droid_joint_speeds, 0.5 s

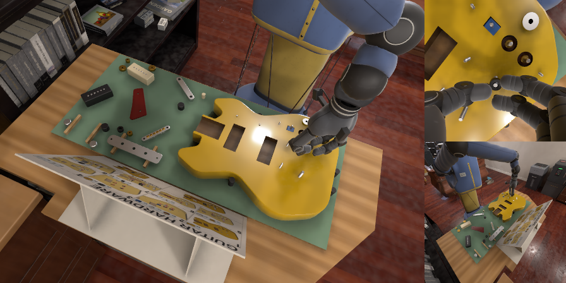R joints 118 -7 -107 89 -70 27 46, 664 286 78, 1 -1 -100, -78 63 -1, 5, tips 0 -17 159, 15 16 161, -15 6 158. Torso joints 550. Base. Camera 1154 244 716, -47 -24 -85, -56 82 8

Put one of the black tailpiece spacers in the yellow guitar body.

[-0.03, 0.00, -0.01, 0.01, 0.01, -0.03, 0.01, 1.00, 0.000, 0.000, 0.000, 0.000, 0.000, 0.000, 0.000, 0.000, 0.000, 0.000, 0.000, 0.000, 0.000]
